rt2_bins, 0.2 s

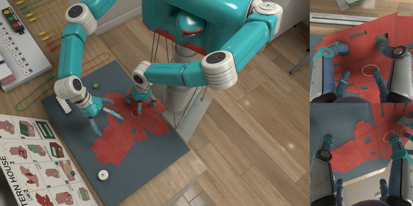R 570 -80 96, -14 45 -88, -26 84 47, 126, tips 0 -73 123, 72 0 123, 0 72 123, -72 0 123. L 411 -23 24, 8 -4 -100, -45 89 -7, 77, tips 0 45 123, 42 0 123, 0 -45 123, -45 0 123. Base. Camera 848 268 1017, -42 -21 -88, -51 86 4

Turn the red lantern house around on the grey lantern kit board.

0 127 138 124 128 128 128 0 128 128 128 128 128 128 128 128 128 128 128 128 126 133 140 127 127 127 98 128 128 128 128 128 128 128 128 128 128 128 128 128 128 128
